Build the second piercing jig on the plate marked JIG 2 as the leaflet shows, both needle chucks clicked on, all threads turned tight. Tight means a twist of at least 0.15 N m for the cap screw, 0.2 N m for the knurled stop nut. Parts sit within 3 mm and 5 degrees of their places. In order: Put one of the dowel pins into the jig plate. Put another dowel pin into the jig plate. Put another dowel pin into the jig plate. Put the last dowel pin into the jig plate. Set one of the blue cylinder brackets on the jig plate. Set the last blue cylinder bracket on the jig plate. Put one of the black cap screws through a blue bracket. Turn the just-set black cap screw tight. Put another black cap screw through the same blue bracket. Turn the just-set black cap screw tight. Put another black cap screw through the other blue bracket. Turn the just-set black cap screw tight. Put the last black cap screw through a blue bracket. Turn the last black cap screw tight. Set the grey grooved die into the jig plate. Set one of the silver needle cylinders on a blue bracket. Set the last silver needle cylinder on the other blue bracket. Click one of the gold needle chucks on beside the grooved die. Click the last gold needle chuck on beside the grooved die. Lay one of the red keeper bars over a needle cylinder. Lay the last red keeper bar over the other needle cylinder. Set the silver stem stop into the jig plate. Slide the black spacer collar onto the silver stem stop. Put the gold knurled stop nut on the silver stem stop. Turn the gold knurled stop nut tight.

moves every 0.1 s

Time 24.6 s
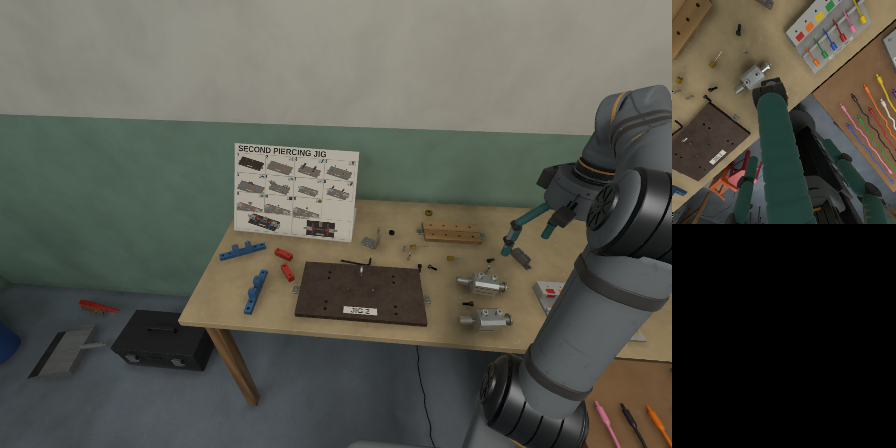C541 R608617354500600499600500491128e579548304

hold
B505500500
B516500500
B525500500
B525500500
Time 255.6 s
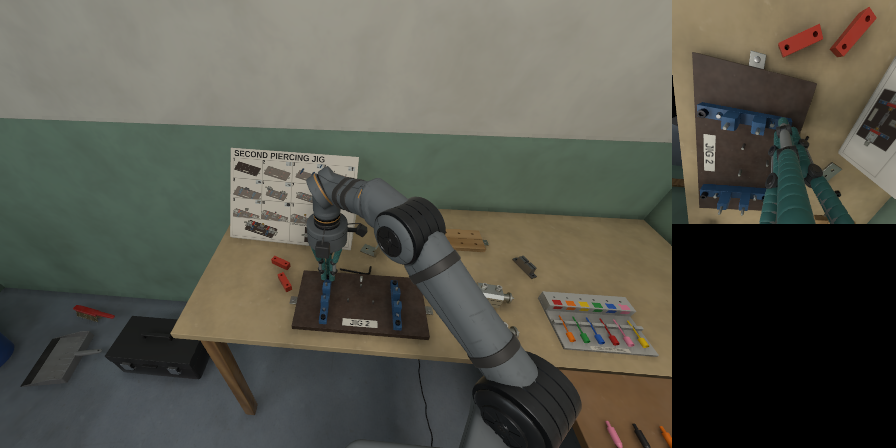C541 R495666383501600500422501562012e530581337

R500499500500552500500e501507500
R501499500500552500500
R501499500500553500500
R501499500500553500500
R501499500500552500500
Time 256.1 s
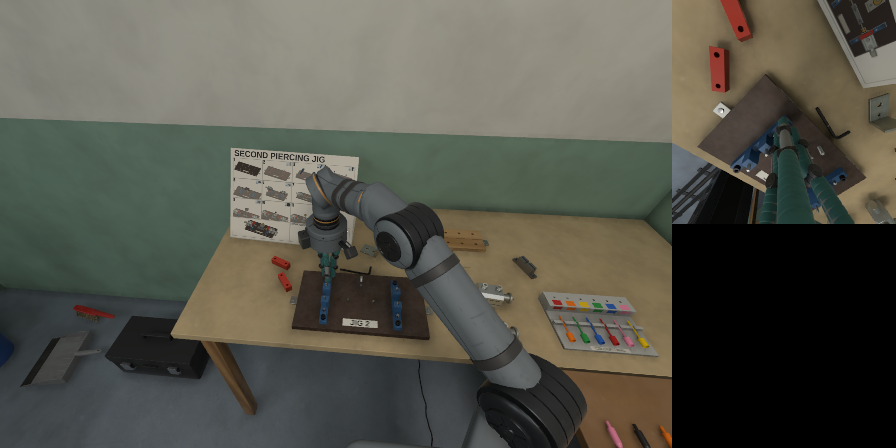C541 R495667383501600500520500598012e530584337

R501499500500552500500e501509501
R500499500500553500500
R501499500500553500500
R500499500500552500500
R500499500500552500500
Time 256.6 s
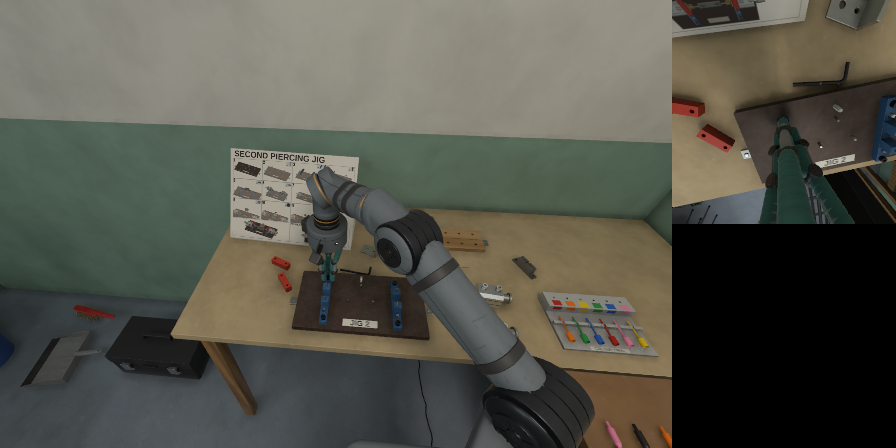C541 R495667383501600499589500545012e530588337

R500499500500553500500e501507500
R500499500500553500500
R500499500500552500500
R500499500500552500500e501509500
R500499500500552500500
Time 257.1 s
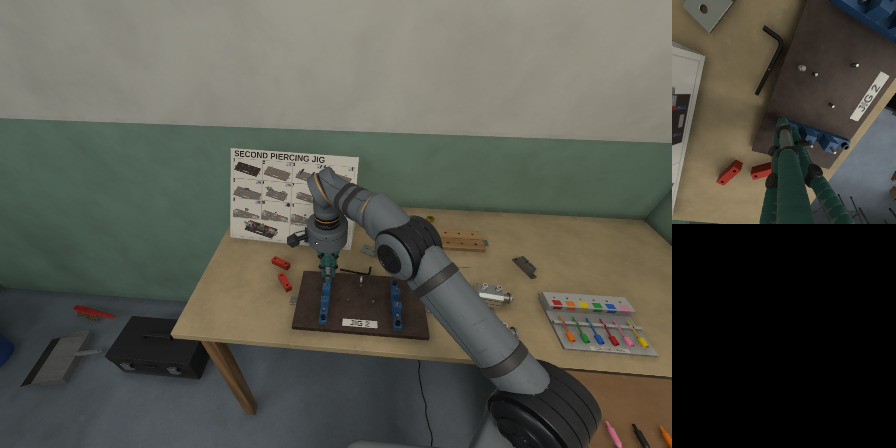C541 R495667383500600499581499441012e531592337

R500499500500553500500
R500499500500553500500
R500499500500552500500
R500499500500552500500
R500499500500553500500
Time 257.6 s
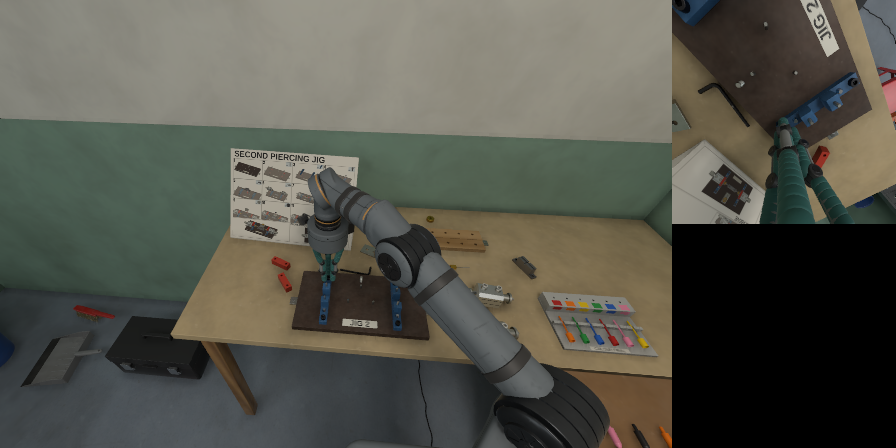C541 R495667383500600500494500400012e531596336

R500499500500553500500
R500499500499552500500e499514503
R500499500499552500500
R500499500500549500500
R500499500500531500500
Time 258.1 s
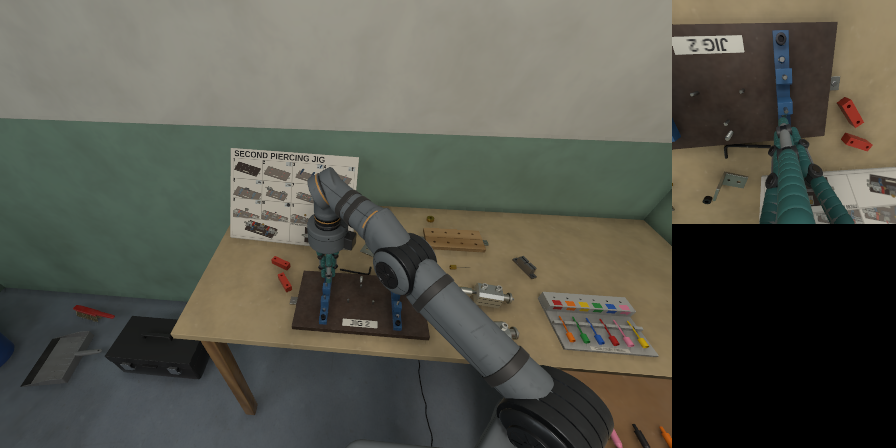C541 R495667383500600500414500450012e531602337

R500499500500513500510
R500498500500504500505
R500499500500498500500
R500500500500479500500
R500500500500459500500
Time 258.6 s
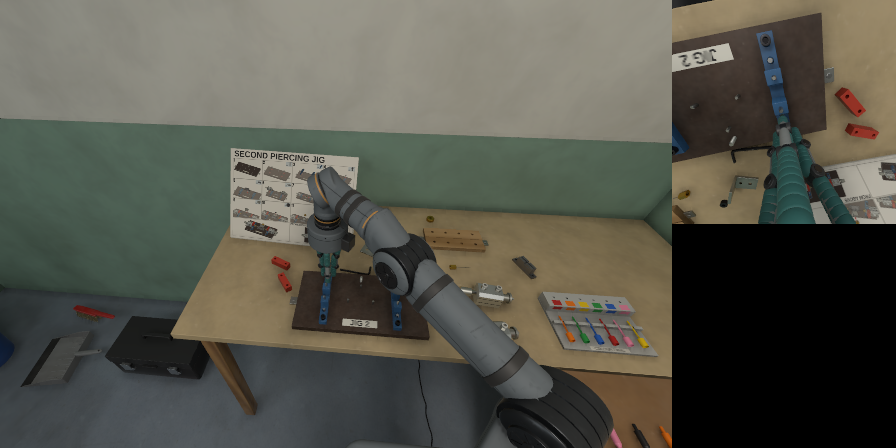C541 R495666383500600500414500449017e531601337

R500499500500449500500e501492499
R500499500500448500500
R500500500500448500500
R500500500500448500500
R500500500501448501500
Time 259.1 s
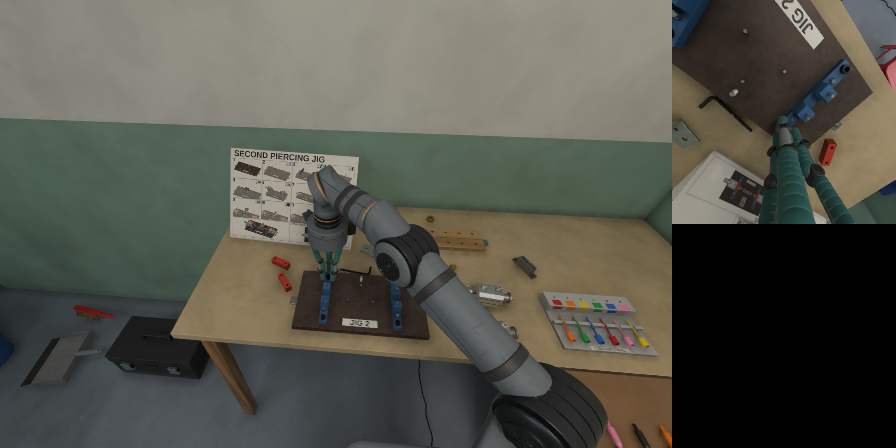C541 R495666383500600499495499400017e531595337

R500500500501448501500
R500500500500448500500e499494501
R500500500500448500500
R500500500500448500500
R501500500500448500500
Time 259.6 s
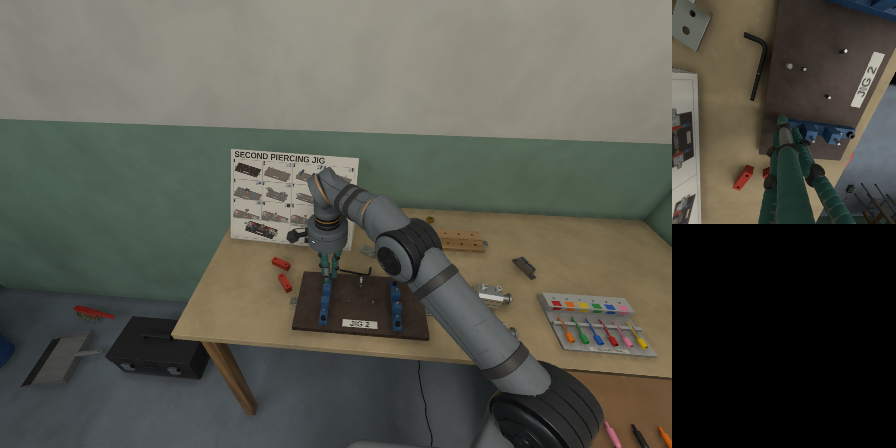C541 R495667383500600499581499441017e531592337

R500499500500448501500e500495501
R500500500500448501500
R500500500500448500500
R500500500500448500500
R500500500500448500500
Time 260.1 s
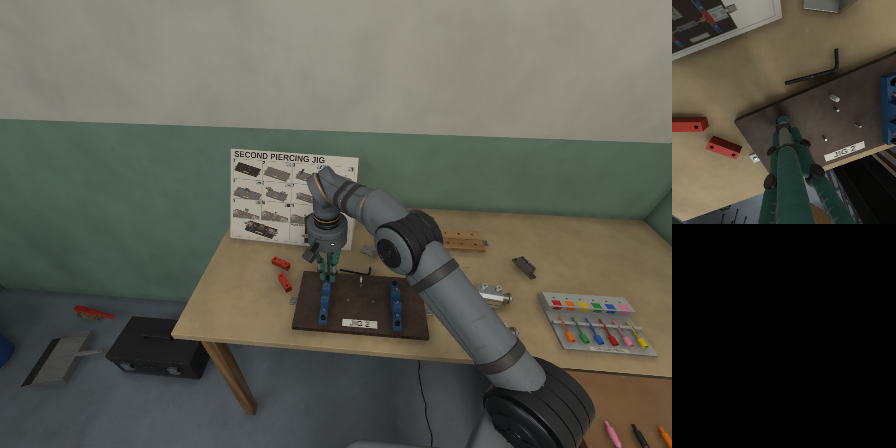C541 R495667383501600499593500536017e530587337

R500499500501448500500e498496500
R500500500500448500500
R500500500500448500500
R500500500500449500500
R500500500500449500500
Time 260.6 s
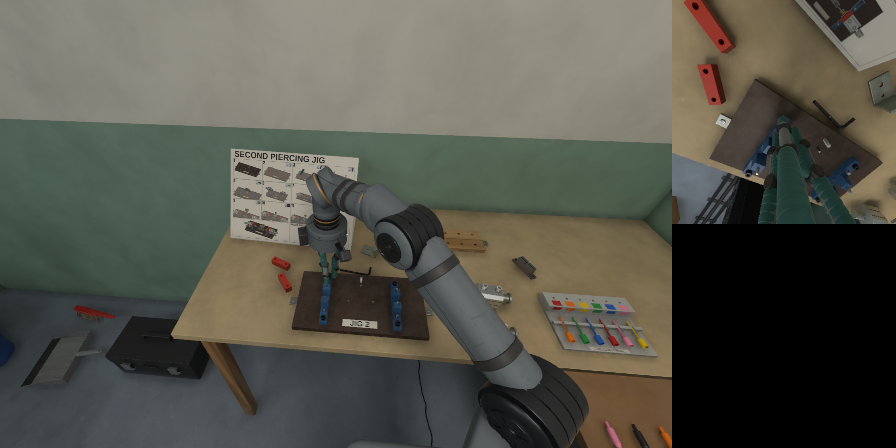C541 R495667383501600499531500595017e530584337

R500500500500448500500e500498499
R500500500500448500500
R500500500500448500500
R500500500500448500500
R500501500500448500500
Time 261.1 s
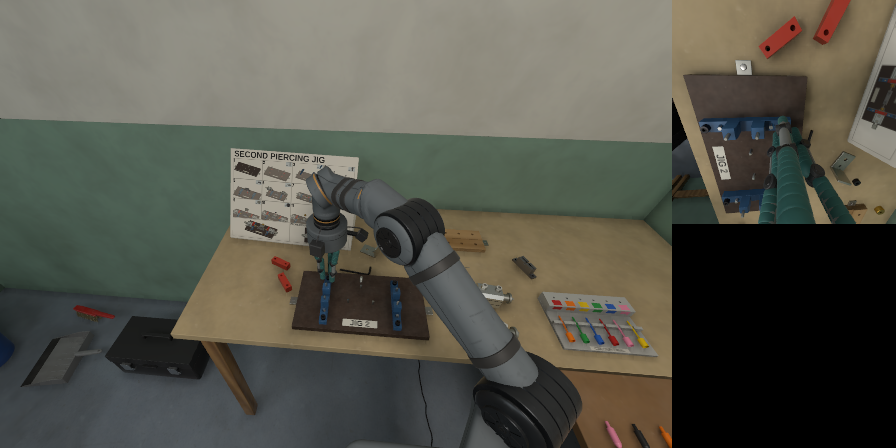C541 R495666383501600500437501578017e529581337

R500501500500451500500
R500501500500466500500e500501500
R500500500500483500483
R500500500500493500500
R500500500500497500500
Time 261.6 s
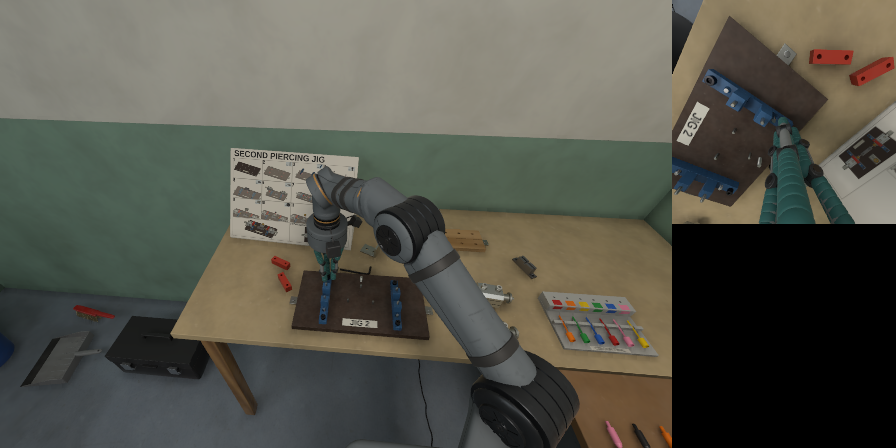C541 R495666383501600500403501525012e529580337

hold
hold
R500500500500522500500
R500500500500545500500
R500500500500552500500
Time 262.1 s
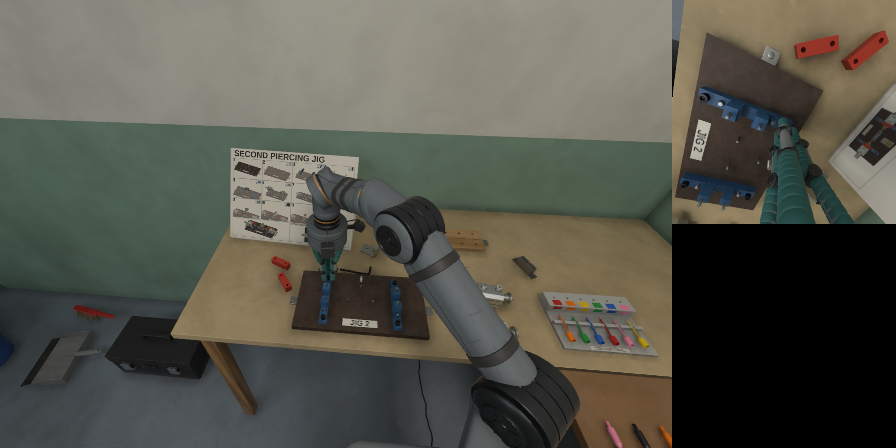C541 R495666383501600500416501555010e529581337

R500499500500552500500e501506500
R500499500500552500500
R500499500500553500500
R500499500500553500500
R500499500500553500500e501506500
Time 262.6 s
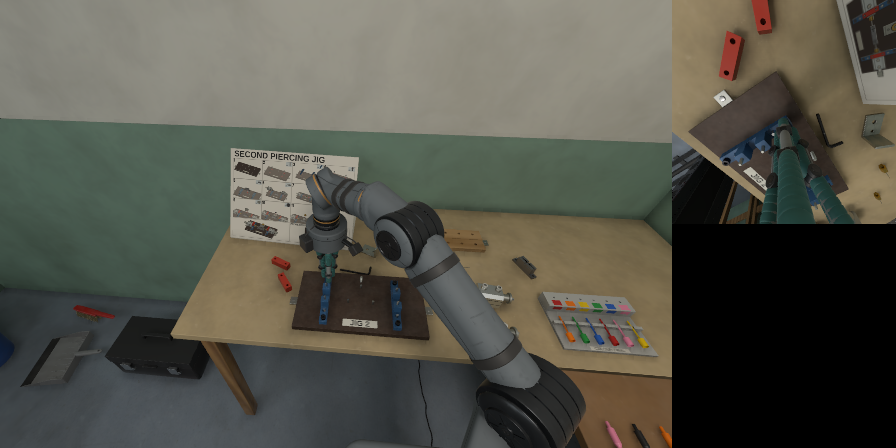C541 R495667383501600500501500600010e530583337

R500499500500552500500
R500499500500552500500
R500499500500552500500
R500499500501552500500e501508499
R500499500501553500500
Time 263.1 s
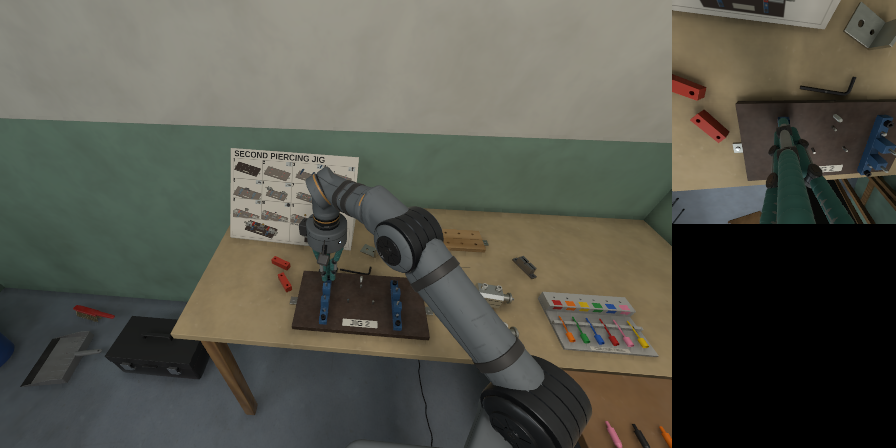C541 R495667383501600500584499554010e530587336

R501499500500553500500
R500499500500552500500
R500499500500552500500
R500499500500553500500e502509499
R500499500500553500500
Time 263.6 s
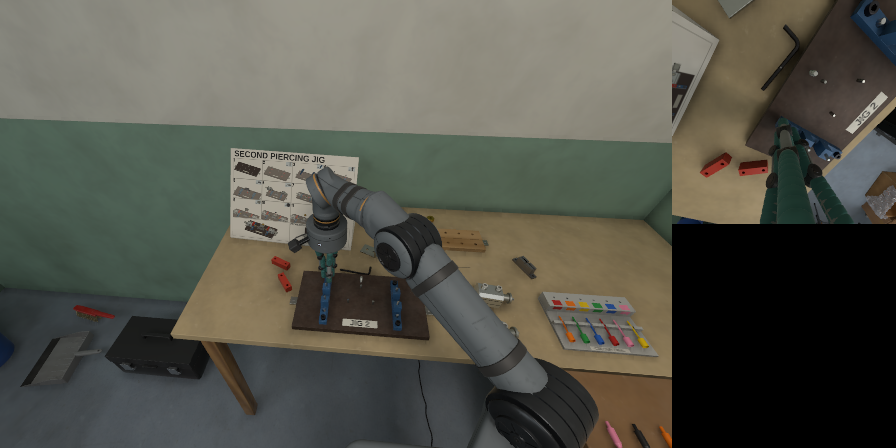C541 R495667383501600499595499467010e530590337

R500499500500552500500
R500499500501552500500
R500499500500552500500
R500499500500553500500e501511500
R500499500500553500500
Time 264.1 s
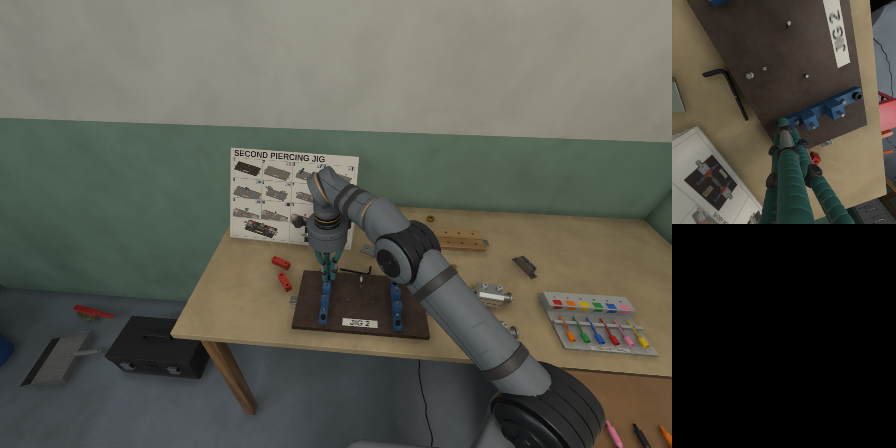C541 R495667383500600499514499401010e531595336

R500499500500552500500
R500499500500552499500
R500499500500553499500
R500499500500552500500e500512501
R500499500500549500500
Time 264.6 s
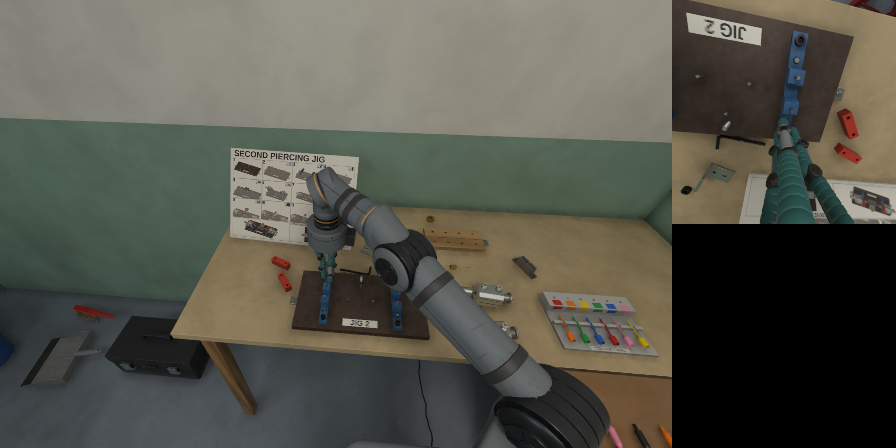C541 R495667383501600500424500435010e531600337

R500499500500532500500
R500498500500512500510
R500498500500504500507
R500498500500500500500
R501500499500487500500
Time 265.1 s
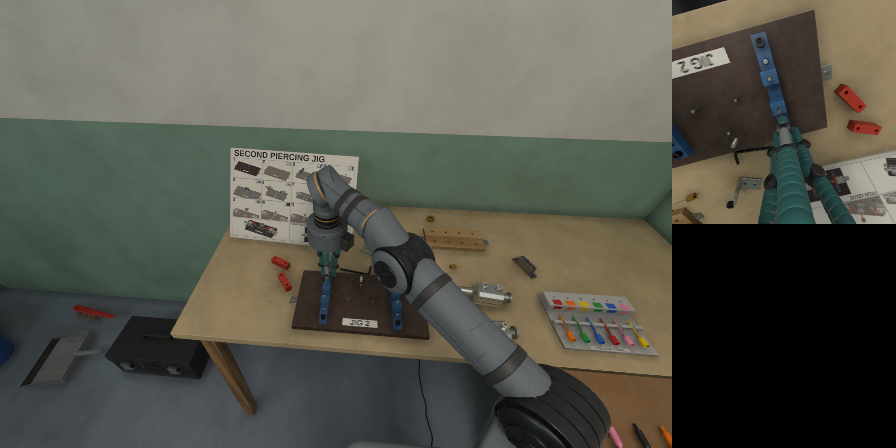C541 R495666383500600500408500460018e530601337

R500501500500473500500
R500499500500468500500
R500499500500466500500
R500501500500460500500
R500501500500453500500e500496500
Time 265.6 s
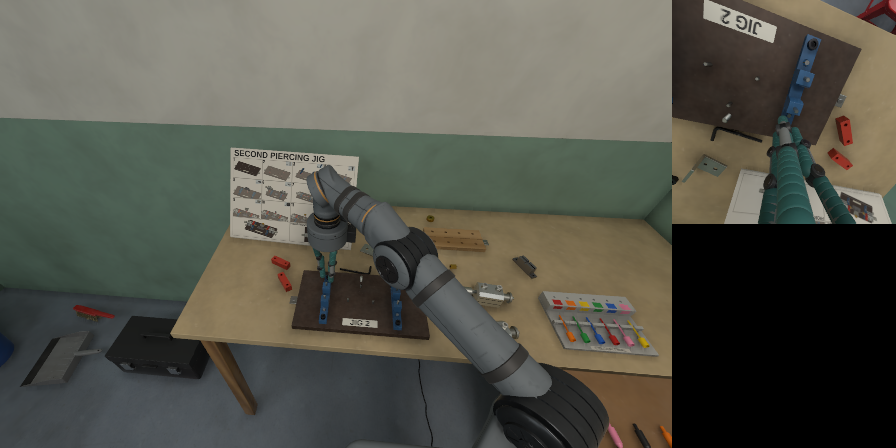C541 R495666383501600500449500414017e531597337

R500502500500450500500
R500502500500450500500
R500502500500451501500
R500501500500454501483
R500500500500470500500
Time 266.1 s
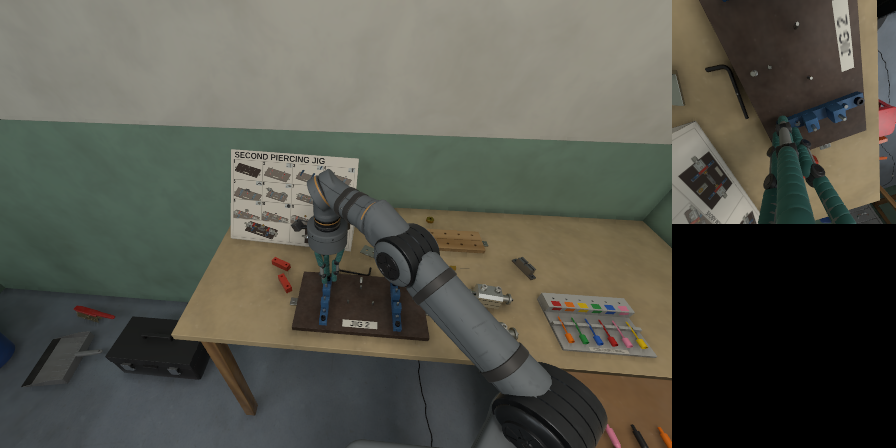C541 R495668383501600499538499407017e531595337

R500500500500488500500
hold
hold
hold
hold
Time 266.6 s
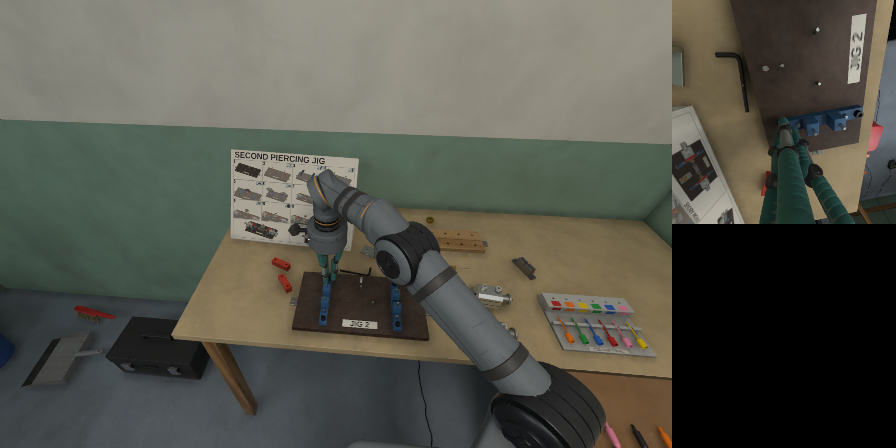C541 R495668383501600499547499412012e531594337

R500500500500521500500
R500500500500543499500
R500500500500550499500
R500500500500550500500
R500500500500551500500e501511500
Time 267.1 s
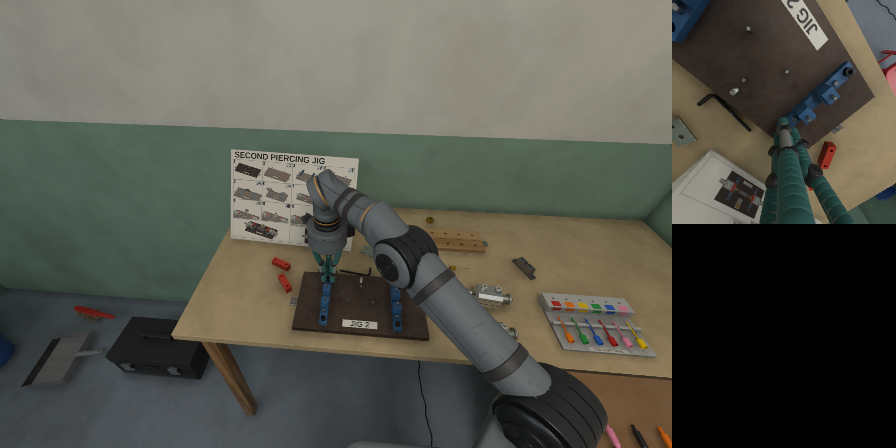C541 R495668383501600499479499402012e531597337

R500500500500548499510
R500500500500530499505
R500500500500508500500
R500500499500481500500
R500500500500460500500
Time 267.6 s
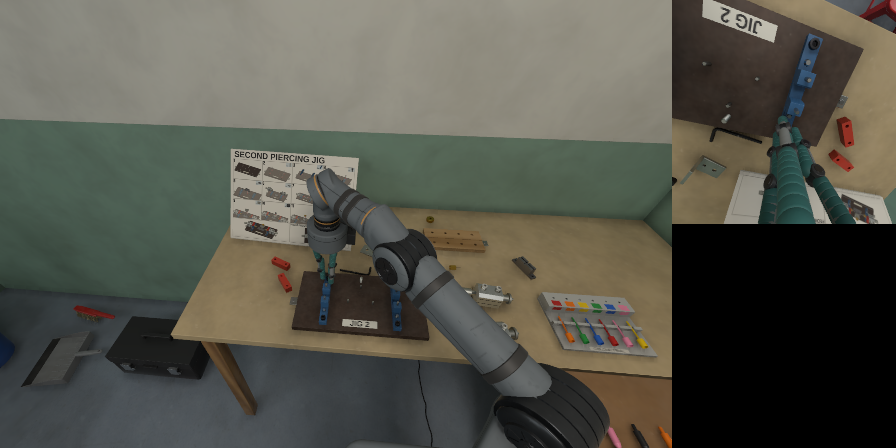C541 R495668383501600499448500415017e530598337

R499500500500451501500
R500500500500449501500e501494500
R501500500500449500500
R500500500500452500483
R499500500500469500500
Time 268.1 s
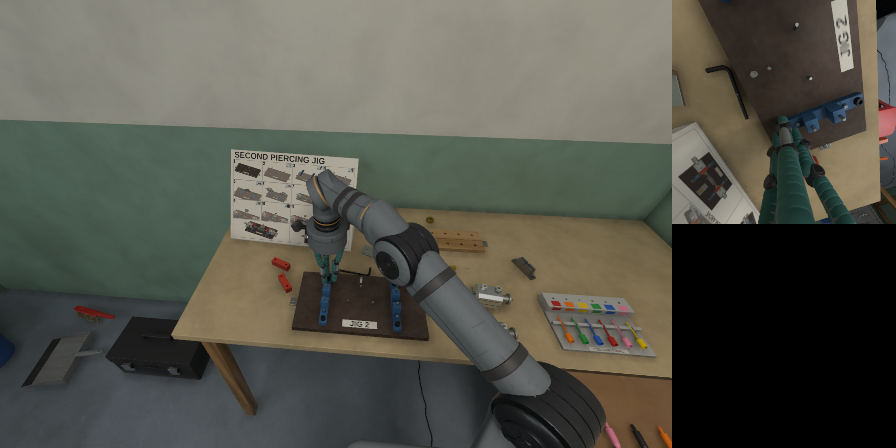C541 R495668383501600499538499407017e530594337

R500500500500492500500
R500500500500519500500
R500500500500540500500
R500500500500549500500e502510499
R501500500500551500500
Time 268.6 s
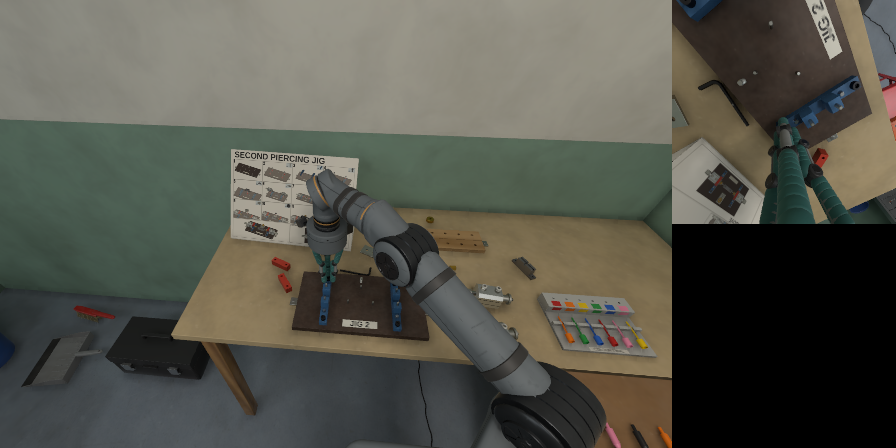C541 R495668383501600499499499400012e531596337

R501500500500551500500
R500500500500548499510
R500500500500530499505
R500500500500508500500
R500500499500481500500e500499499
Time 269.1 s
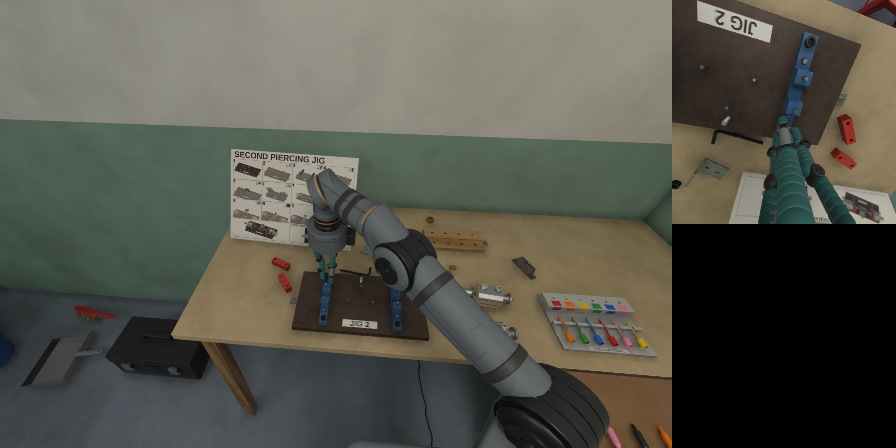C541 R495668383501600499438500421017e531599337

R500500499500460500500
R500500500500451500500
R500500500500449501500
R500500500500449501500
R500499501500453500483e499495501
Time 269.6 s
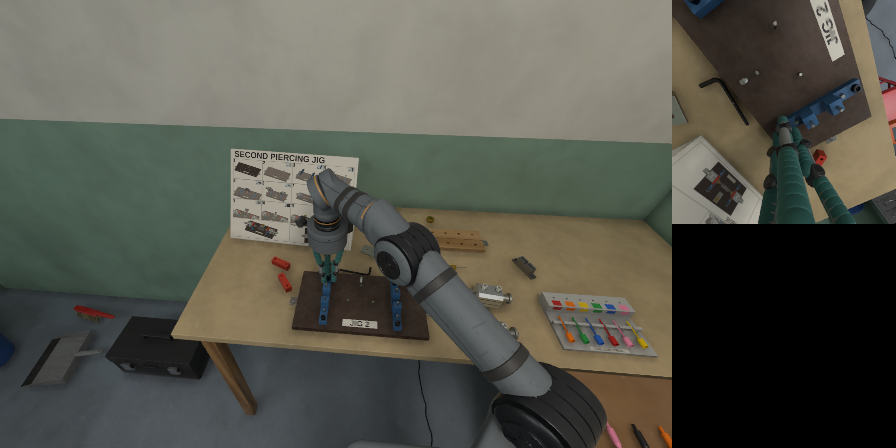C541 R495668383501600499512499401017e531594337

R500499501500470500500
R500500500500491500500
R500500500500518500500
R500500500500541500500
R500500500500550500500
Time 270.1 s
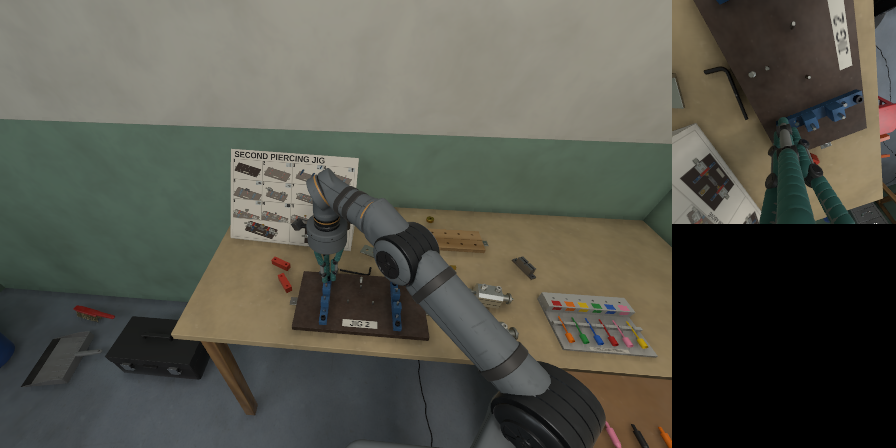C541 R495668383501600499527499404012e531595337

R500500500500551500500
R500500500500551499500e499511501
R500500500500547499510
R500500500500530500505
R501500500500508500500
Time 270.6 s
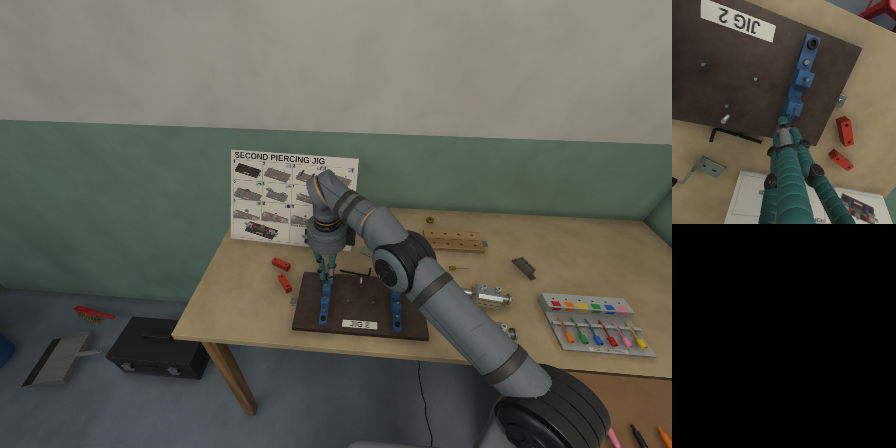C541 R495668383501600499439500421017e531600337

R500501500500481500500
R500501500500460500500
R500500500500451500500
R500499500500449501500
R500500500500449501500e501494500
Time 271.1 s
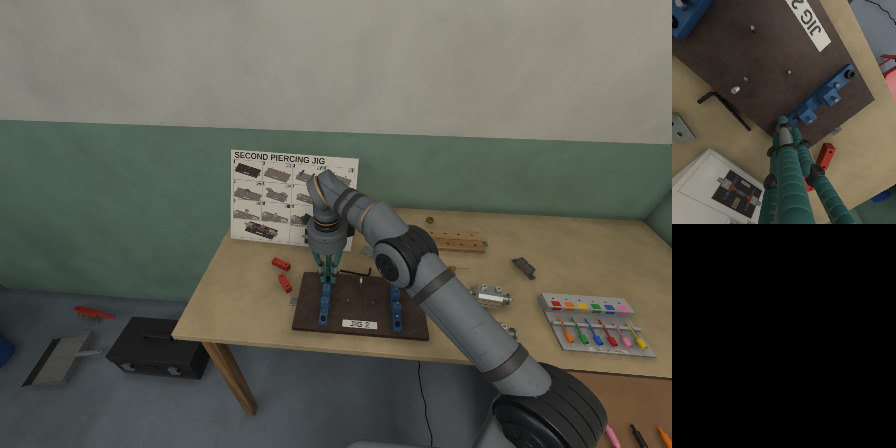C541 R495669383501600499502499400017e531596337

R500500500500453500483
R500500500500470500500
R499500500500491500500
R501500500500518500500
R501500500500540500500
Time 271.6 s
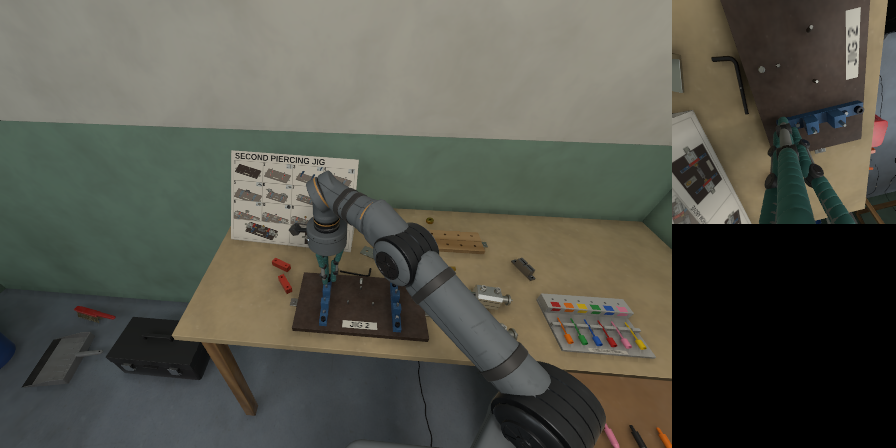C541 R495669383501600499535499406013e531595337

R500500500500550500500
R500500500500551499500
R500500500500550499500
R500500500500547499510e499513501
R500500500500531500505
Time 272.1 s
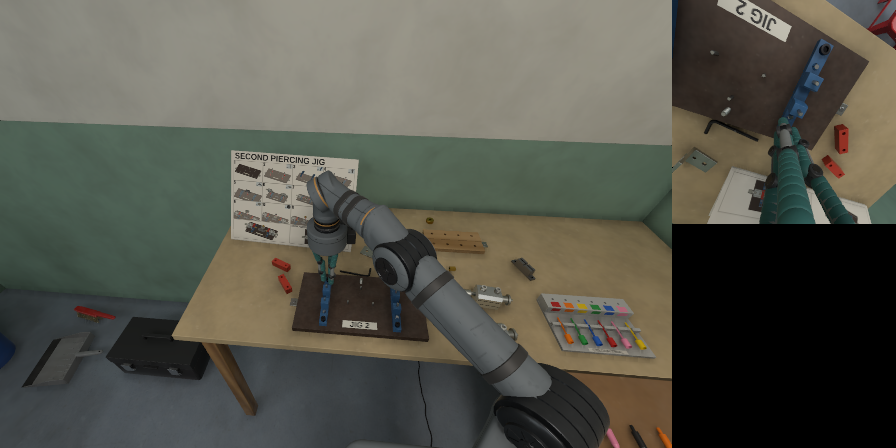C541 R495669383501600499446500416014e530600337

R500500500500509500500
R500500499500481500500
R500500500500459500500
R500500500500450500500
R500500500500449501500
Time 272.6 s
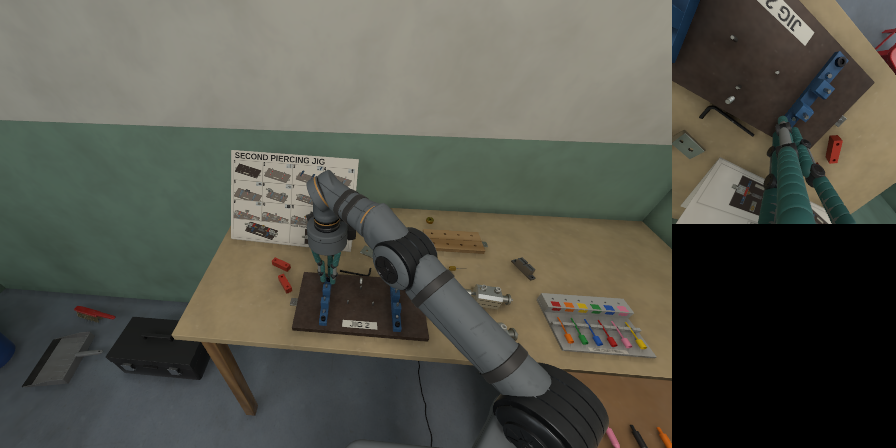C541 R495669383501600499483499401017e530597337

R500500500500449501500
R500500500501453500483e500495498
R500500500501470500500
R500500500500492500500
R501499500499519500500
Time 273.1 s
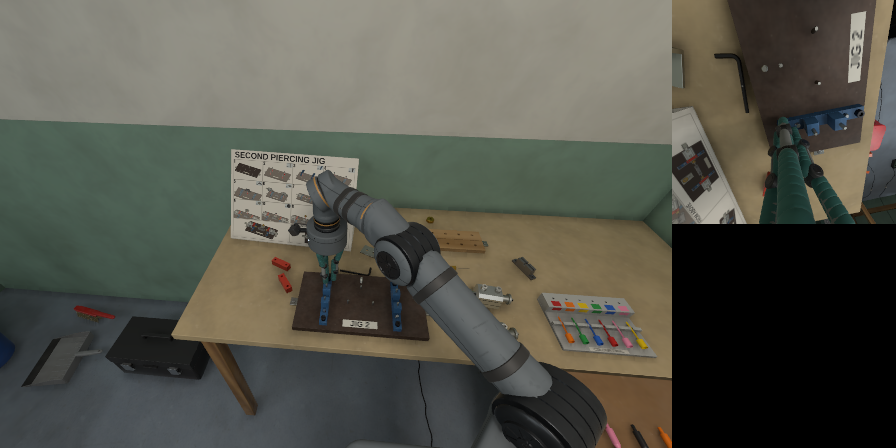C541 R495669383501600500545499411013e531594336

R500499500500540500500
R500499500500549500500
R501499500500551500500
R500499500500551499500
R500499500500547499510e498512502
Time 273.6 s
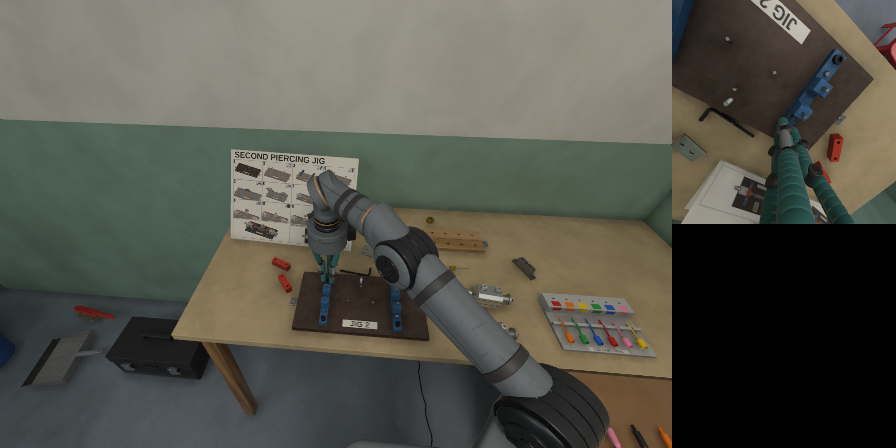C541 R495669383501600499461500408012e531598337

R500499500500530500505
R501500500500509500500
R500501499500482500500
R499500500500459500500
R500500500500450500500
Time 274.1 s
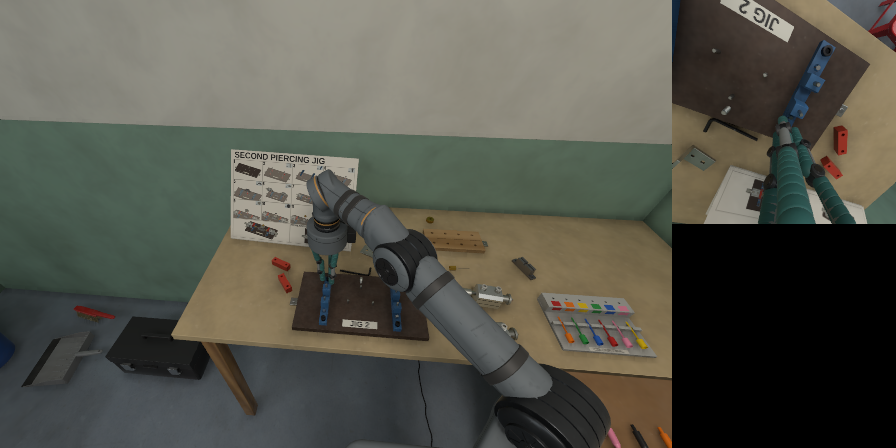C541 R495668383501600499464500407017e530598337

R500500500500449500500
R500500500500449500500
R500500500500453501483
R500500500500470501500e502498499
R501499500500488500500
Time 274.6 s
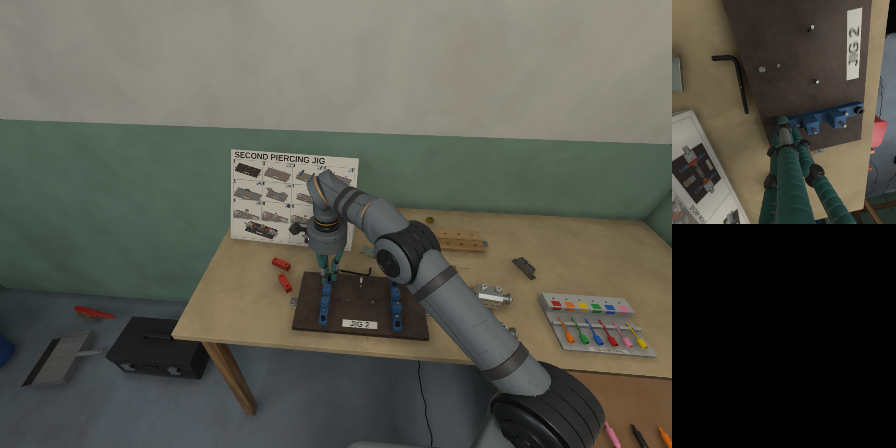C541 R495668383501600499543499410016e531594337

hold
R500500500
hold
hold
hold
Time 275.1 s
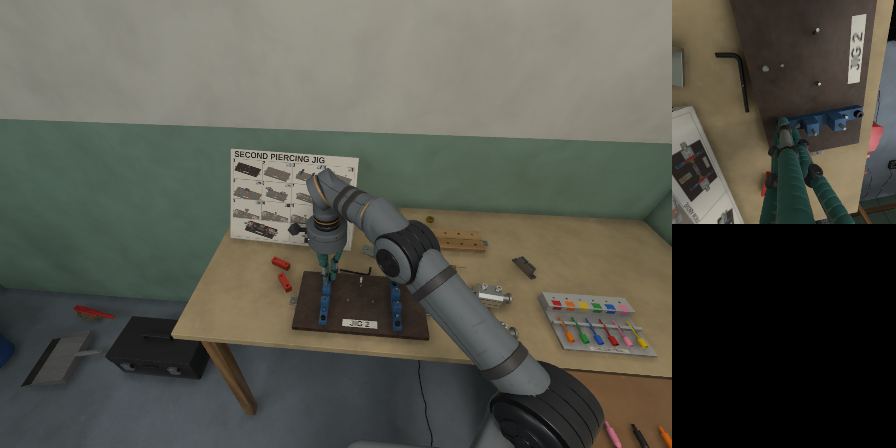C541 R495668383501600499547499412012e530593337

hold
R500500500500521500500
R500500500500543500500
R500500500500550500500
R500500500500550499500e499511501
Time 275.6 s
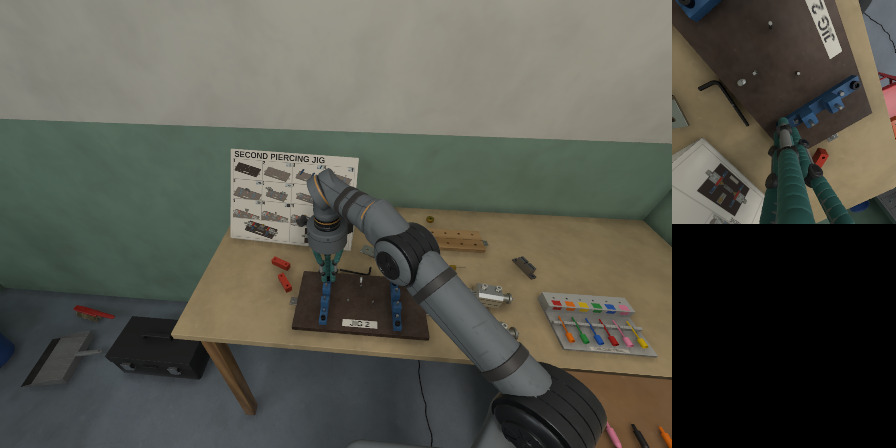C541 R495668383501600499499499400012e531595337

R500500500500551499500
R500500500500548500510
R500500500500530500505
R500500500500508500500
R500500500500481500500
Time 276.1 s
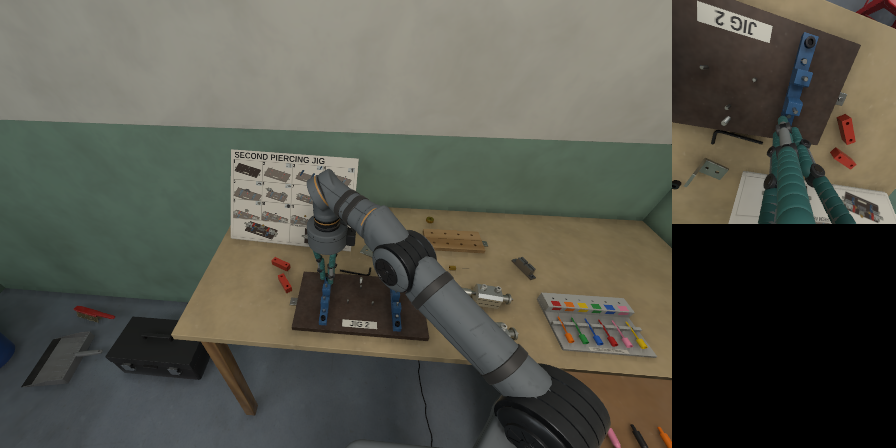C541 R495668383501600499439500421017e531600337

R500500499500460500500
R500500500500451500500
R500500500500449500500
R500500500500449501500e501495500
R500499500500453501483
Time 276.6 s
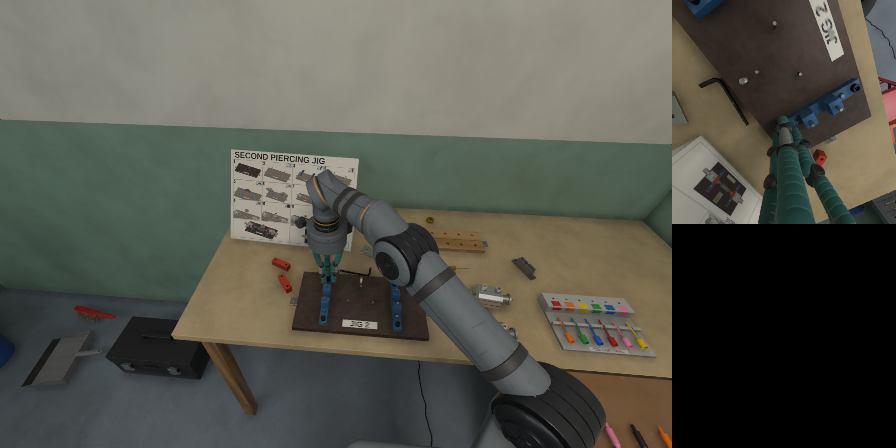C541 R495669383501600499521499402017e531596337

R500500500501470500500
R500500500500491500500
R500501500500518500500
R500501500500541500500
R500500500500550500500
